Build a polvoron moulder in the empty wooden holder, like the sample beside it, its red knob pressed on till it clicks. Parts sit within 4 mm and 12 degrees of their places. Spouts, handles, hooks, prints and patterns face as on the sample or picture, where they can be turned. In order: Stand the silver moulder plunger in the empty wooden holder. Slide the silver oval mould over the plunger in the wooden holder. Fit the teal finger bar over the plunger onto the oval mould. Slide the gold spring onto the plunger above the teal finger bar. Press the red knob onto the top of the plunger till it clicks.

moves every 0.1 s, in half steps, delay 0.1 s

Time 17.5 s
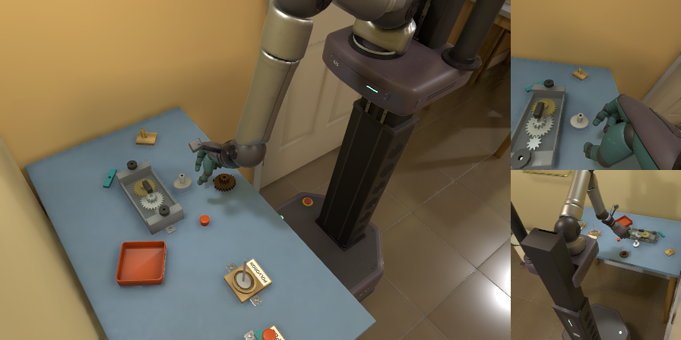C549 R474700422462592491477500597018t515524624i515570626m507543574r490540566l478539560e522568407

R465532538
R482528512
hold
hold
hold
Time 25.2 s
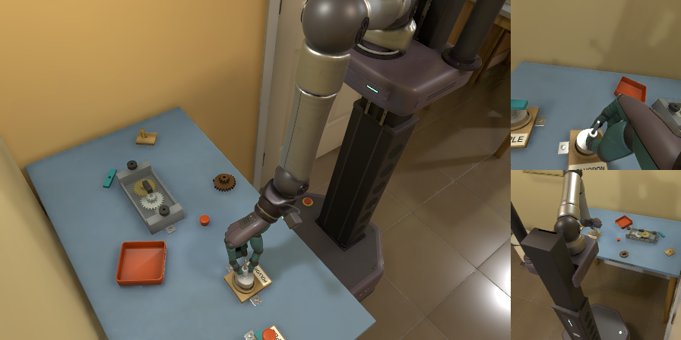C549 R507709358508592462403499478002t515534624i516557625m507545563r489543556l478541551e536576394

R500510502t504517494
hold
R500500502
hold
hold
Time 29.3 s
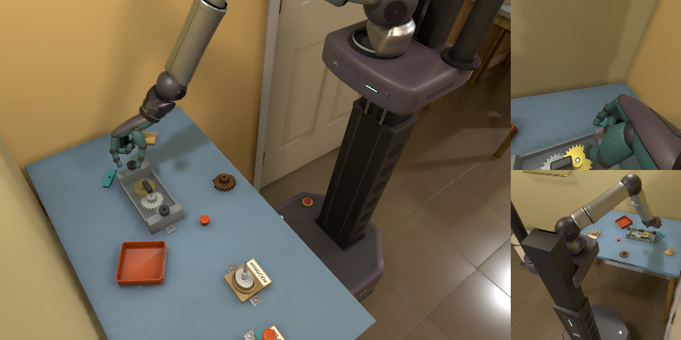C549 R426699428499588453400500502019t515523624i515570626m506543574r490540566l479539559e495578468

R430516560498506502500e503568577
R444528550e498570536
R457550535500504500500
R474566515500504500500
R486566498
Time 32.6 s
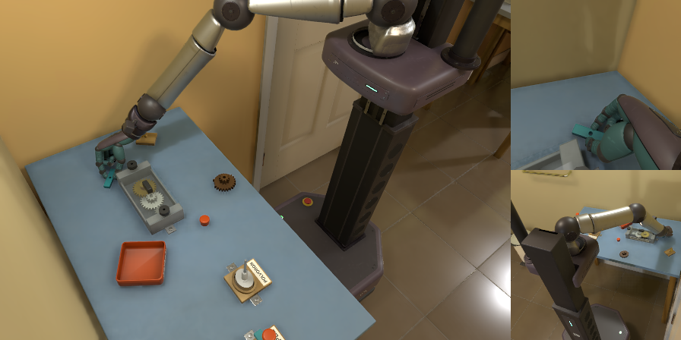C549 R409723435496587451400500509004t515533624i516560625m507543572r490540564l479539558e495612474

R502472500m500500497r500500497l501501498e498478516
R504452500m500500497r500500497l500500498e495458522
R506442499500498500500m500500497r500500497l500500498e495448522
R511426493500494500500t501510497i501492498m500500497l500500498
R520412486500488500500i501492497m500500497r500501497l500501498
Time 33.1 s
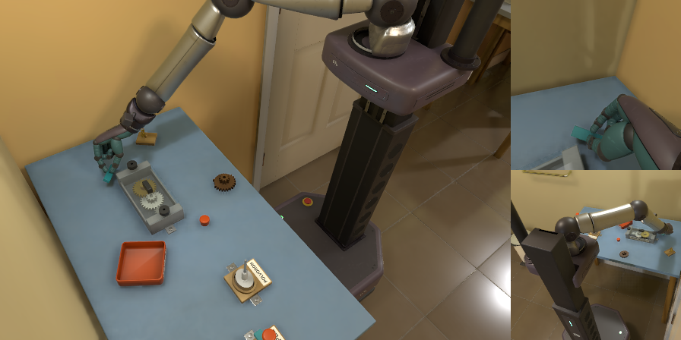C549 R409716435496587451400500508000t515535624i517554623m507544568r490540559l479540554e494606477

R538410472500486500500t501512496i501491497m500500497l500501498e503404510
R558426457500488500500t502513496m500500497l500501498e504408497
R577446443500488500500t502515495i502490496m500501498r499501499
R591460430500484500500l500501499
R598470423502476500500i502489496m500501499r500501499
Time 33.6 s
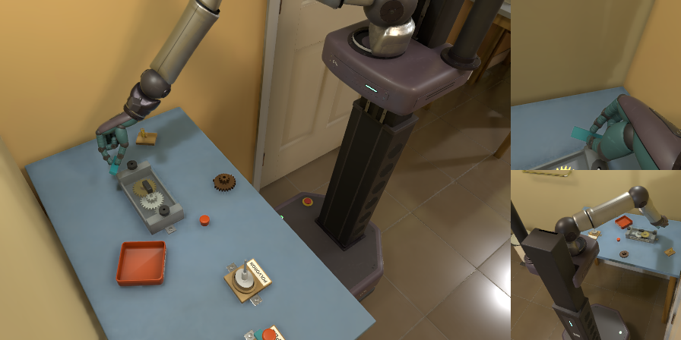C549 R419700427500587451400500499000t515535624i517554624m507544563r490541557l478541551e495587477

R600476422500472500500r500502499
R602482422500472500500
R602486422500474500500
R602488420500476500500
R602488420500478500500
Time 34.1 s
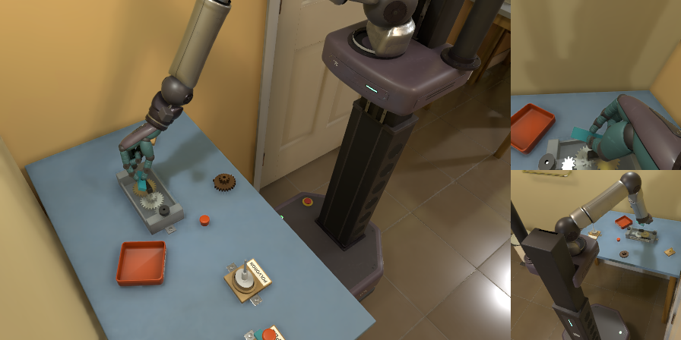C549 R441696410509587452402500480000t515535624i517553624m507545563r490543556l478542551e497574466

R602488420498480500500
R602488420500480500500
R602490420500480498500
R600488420500480498500
R600488420500480500500e525480428
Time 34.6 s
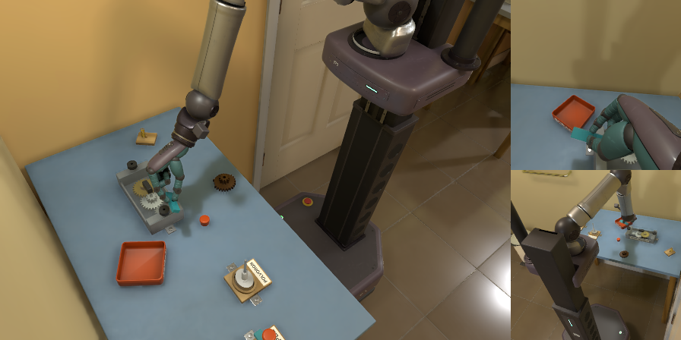C549 R461694395516587454406500467000t515535624i517553624m507545563r490543556l478542551e500568452

R600488420500478500500e527482427
R600488420500476500500
R600490422500474500500
R602490422498472500500
R602488422498476500500
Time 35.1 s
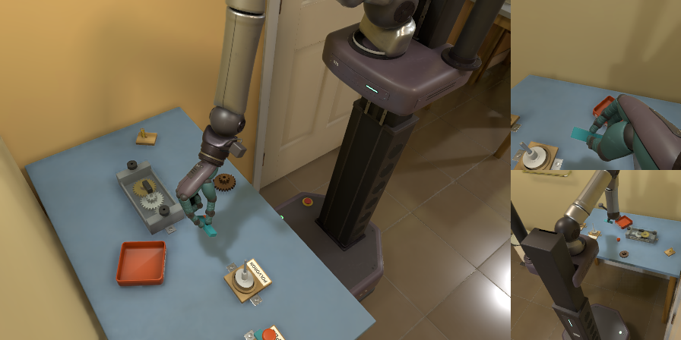C549 R485691375524588458414500450000t515535624i517553624m507545563r490543556l478542551e506564437

R600488423498480500500
R593488429500488500500
R580494439
R551510460
R526522481500498500500
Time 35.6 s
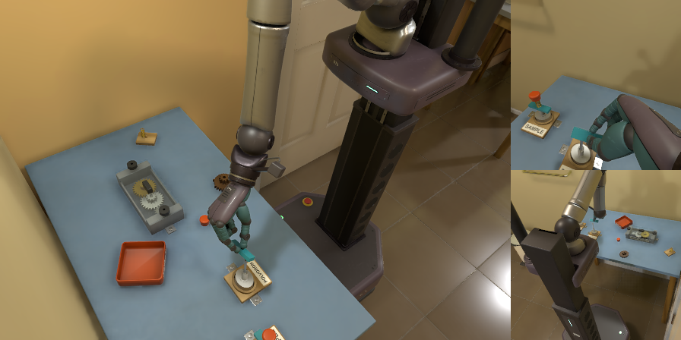C549 R505689359529587461420500440000t515535624i517553624m507545563r490543556l478542551e513561423

R508522497
hold
hold
hold
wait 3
R500500504t504515495
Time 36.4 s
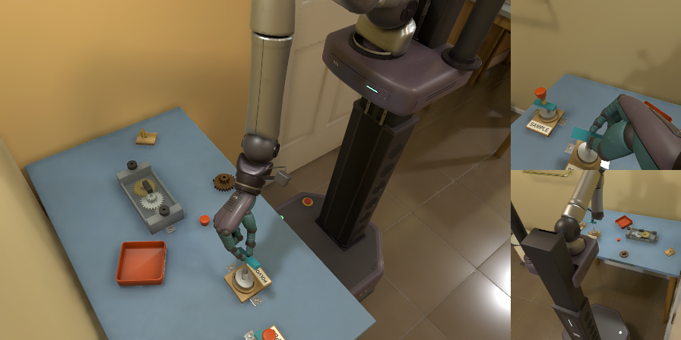C549 R507693358529587461420500440000t515535624i517553624m507545563r490543556l478542551e514564419

hold
hold
hold
R500498502504502498500
R498496500511502495500
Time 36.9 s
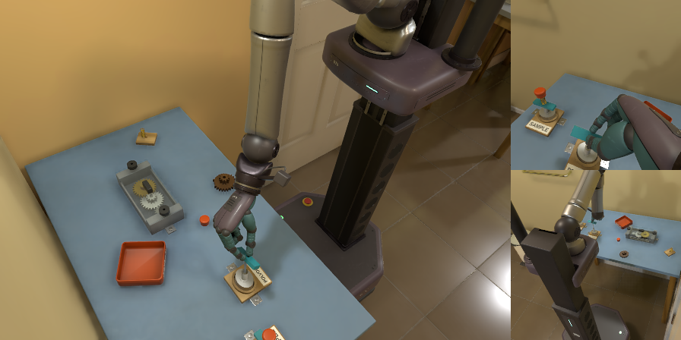C549 R507693358529587461420500440000t516535624i517553624m507545563r490543556l478542551e514564420

R496496498519502492500
R497496496526502489500
R495498495530502487500
R495498495534504488500
R495498495534504488500t501515495
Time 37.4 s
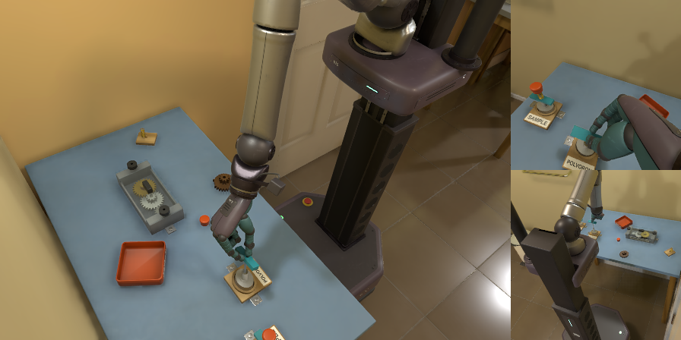C549 R506693358535590475420515442000t516535624i517553624m507545563r490543556l478542551e517561418

R497496496531502490500
R496498498525502491500
R498498498517500492500
R498498500511500495500
R500498502504500498500
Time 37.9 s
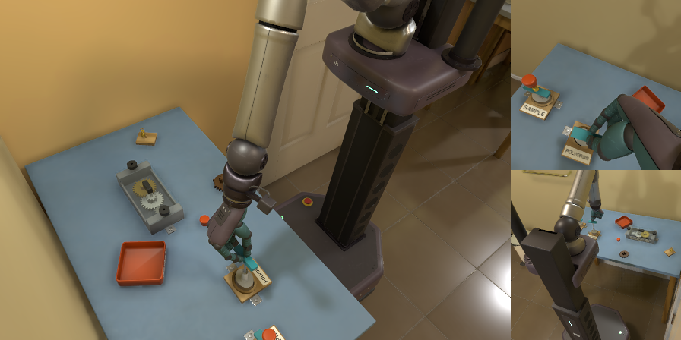C549 R505693357541591492421532448000t515535624i517553624m507545563r490543556l478542551e520559416

hold
hold
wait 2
R500502502500504500500
R500506502500508500500
R500508502
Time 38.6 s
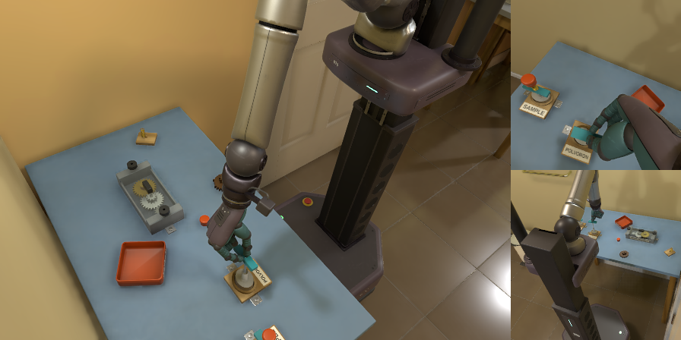C549 R505693357542591493420533449000t515535624i517553624m507545563r490543556l478542551e520559415

R500510502
R500510502
R500510502
R500506502
hold
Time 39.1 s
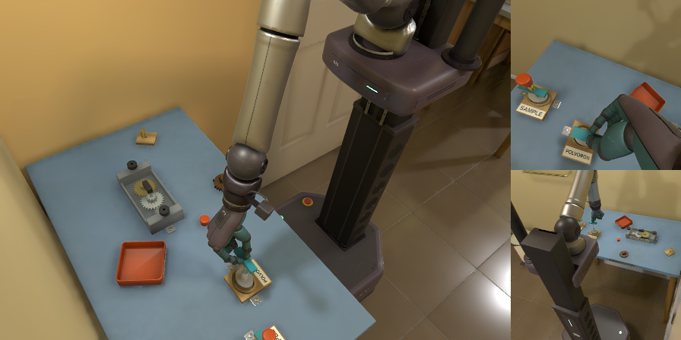C549 R505695357541591492419533452000t515535624i517553624m507545563r490543556l478542551e521561413

hold
hold
R500510502
R502522502
R502536502
R502542504
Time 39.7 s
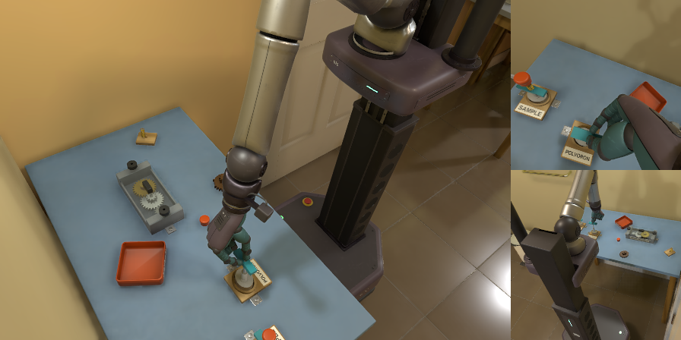C549 R505697357541591492419533452000t515535624i517553624m507545563r490543556l478542551e521563413

R503552504t503512496i501494497
R502546502t504513496i501492497m500500501r500500501
R504534502t505514495i501491496
R504526502t504516495i501490496
hold
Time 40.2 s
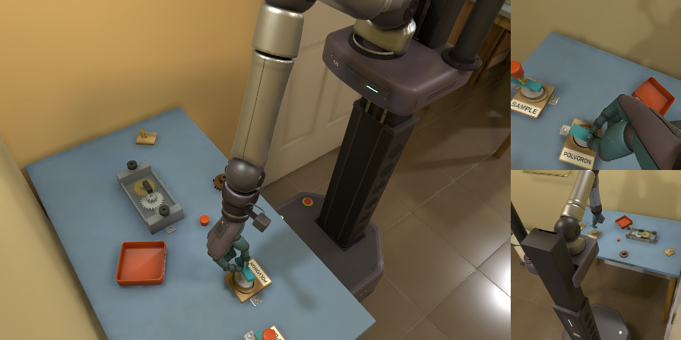C549 R505705357542591492419533452000t514534624i517553624m507545563r490543557l478542551e519570410

hold
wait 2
R502506500
R502508500
Rt506516495m500500499r500500499
R504508500
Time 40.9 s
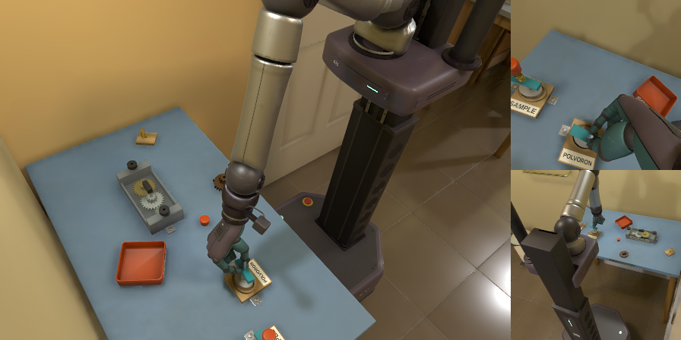C549 R505707357541591492419533451000t514534624i517552624m507545564r490543557l478542551e519571410

R502498502
hold
hold
R504500500
hold
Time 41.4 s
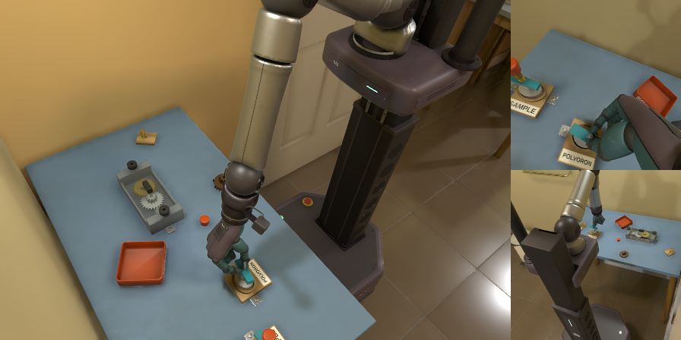C549 R505707357541591492419533451000t515534624i517552624m507545563r490543556l478542551e519571410

hold
hold
R504500502500492500500
R504500500500484500500
R504500500500478500500
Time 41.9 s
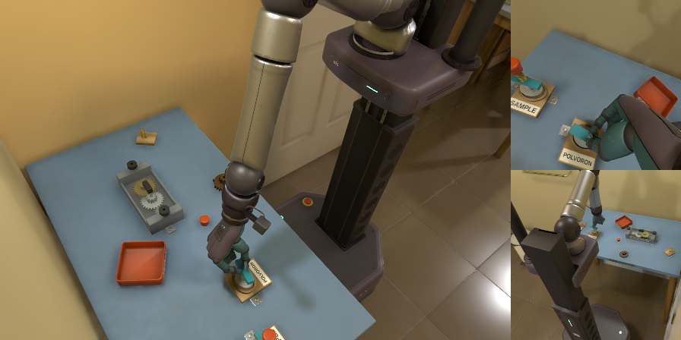C549 R505707357541591493420533450000t515534624i517552624m507545563r490543556l478542551e519571410

R504500500500478500500
hold
R504500502500492500500
hold
R502500502
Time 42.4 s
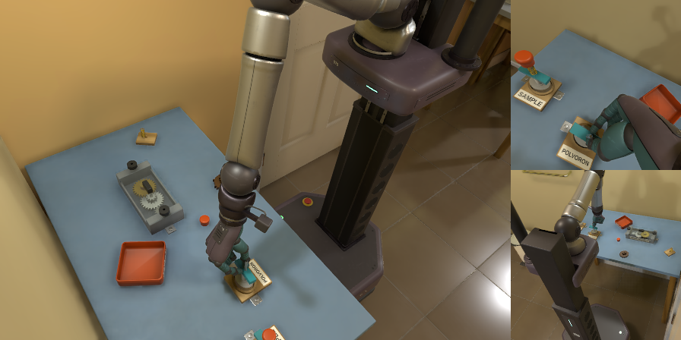C549 R505707357542591498426533441000t515534624i517552624m507545563r490543556l478542551e514573415

hold
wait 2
Rt503509497i501495498
Rt500501500i500499500
Rt500498500i500502500
Rt500496500i499504500
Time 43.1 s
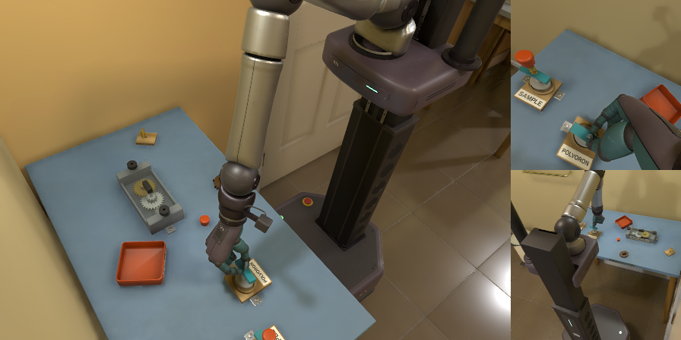C549 R505707357542591498426533441001t515533625i517553624m507545563r490543556l478542551e514573415

Rt501491500i499511500m500500502r500499502l500499501
Rt501488500i499516501m500499505l500498504
Rt500491500i499512501m500497506r500498506l501497504
Rt500498500m499499506r500499504l501499505
Rm499500506
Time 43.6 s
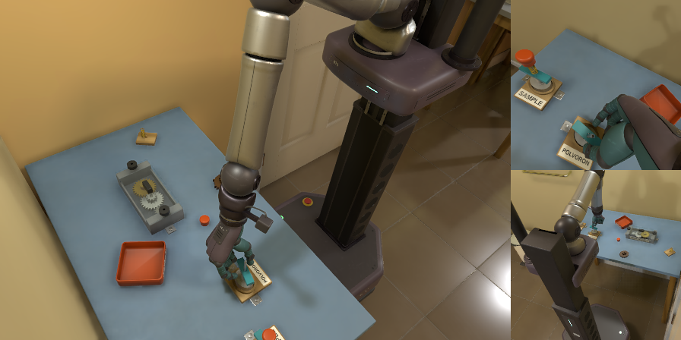C549 R505707357542591498426533441019t515522624i515568625m507543567r490541559l478540554e514573415

Rm500500503r500500502l500500503
R499490506m500500502r500500502
R497472510m500500502r500500502l500500502
R492454519r500500502
R486442531m500501502r500500502
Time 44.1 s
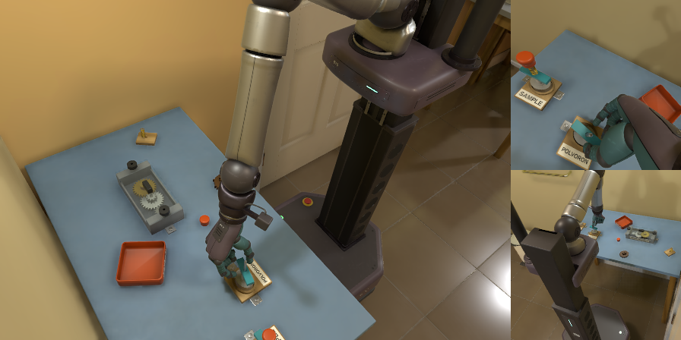C549 R505705358542591498426533441018t515523625i515570625m506543573r490541564l478539559e514572415

R481448540500504500500t500503499i500499500m500501501r500499502
R479464542500512502500t500508498i501494499m500501499r500499500l501500499
R476482545500522504500t500503500i500499500m500501500r500500501l501500500
R473494555499532506500t500507499i500494499m500500498r500500499l500500499
R466500566499540508500t499496501i499503501m500500501r500500501l500500501
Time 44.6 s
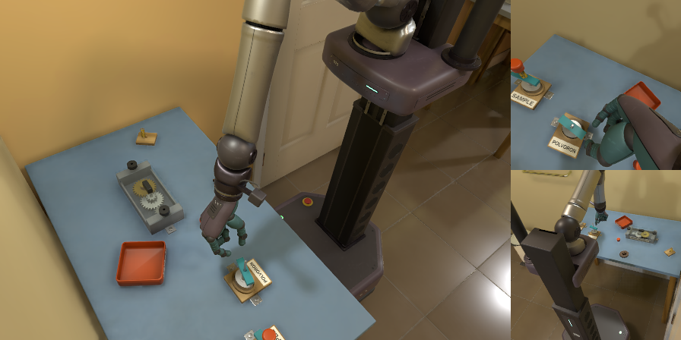C549 R501697366540591495421532447013t515528624i516567625m506544574r490540566l479539559e515562421

R456502579499544510500i500502501
R451502585501546510500t500495501
R451504589501546510500
R451504589501546510500
R451504589501544510500
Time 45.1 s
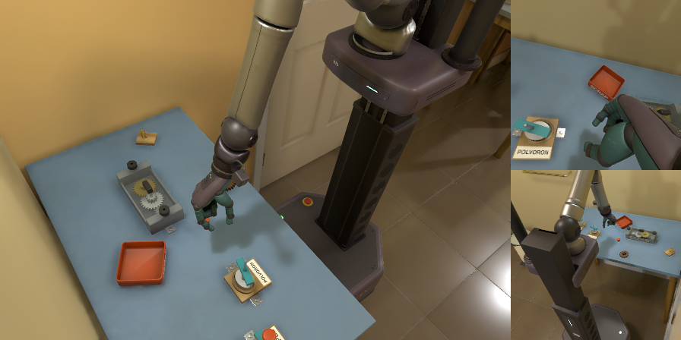C549 R491697382530594482406526476017t515525624i516569626m506544574r490540566l479539560e521558416

R451504589501544510500
R451504589501546510500
R453504589499546510500
R453504589499546510500e502518484
R453506587501544510500
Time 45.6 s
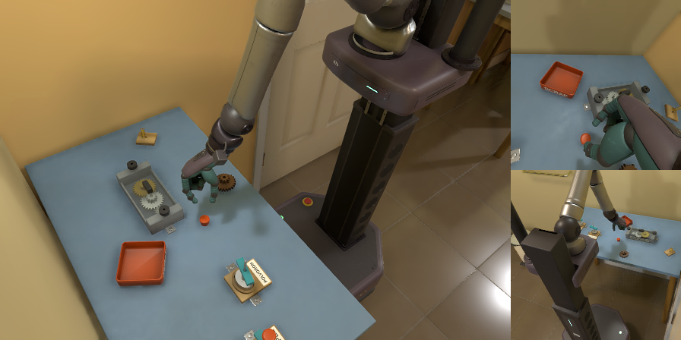C549 R479699401516595474402519509017t515525624i516569626m506544574r490540566l479539560e522560413

R453504587501544510500
R453504585501546510500
R453504587501546508500
R451506585501546508500
R451506585501546510500
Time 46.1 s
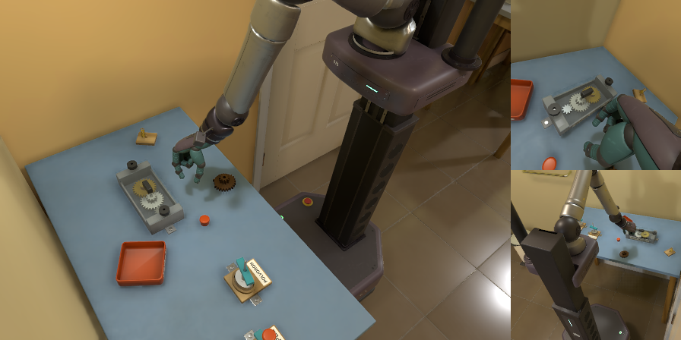C549 R468700419500596472410512542017t515525624i516569626m506544574r490540566l479539560e521564411

R453506585499546510500
R453504585499546510500
R453504585501546510500
R453504585501544510500
R454504583501544510500
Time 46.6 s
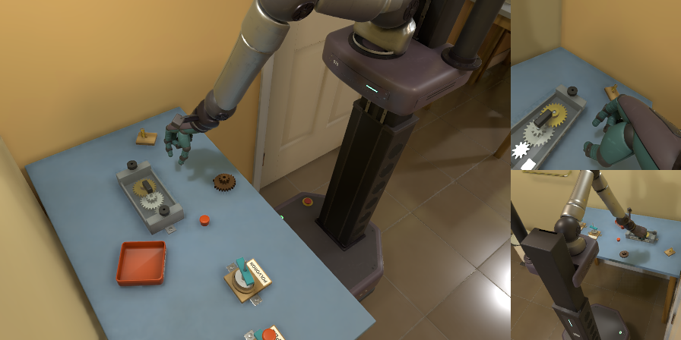C549 R457701438484595475429507570017t515525624i516569626m506544574r490540566l479539560e519571410

R451504585501546510500
R451506585501546508500
R452506583501546510500
R452506583501546510500
R452504583501546510500
